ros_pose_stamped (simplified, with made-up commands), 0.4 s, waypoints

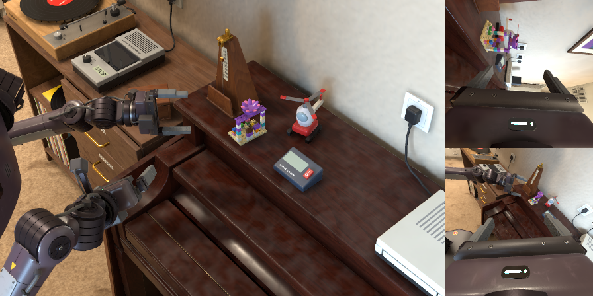R 432 -53 1206, 8 89 -44, 90 13 42, 110. L 481 350 1038, 100 7 0, 0 0 100, 110. Camera 744 -905 2141, -10 71 -69, 99 10 -4
right_pose: {position: {x: 0.4320, y: -0.0529, z: 1.2065}, orientation: {x: -0.471, y: -0.707, z: -0.464, w: 0.252}}
right_gripper: {position: 0.1100}
left_pose: {position: {x: 0.4810, y: 0.3504, z: 1.0385}, orientation: {x: 0.482, y: 0.517, z: 0.516, w: 0.484}}
left_gripper: {position: 0.1100}

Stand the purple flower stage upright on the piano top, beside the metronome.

finished: true
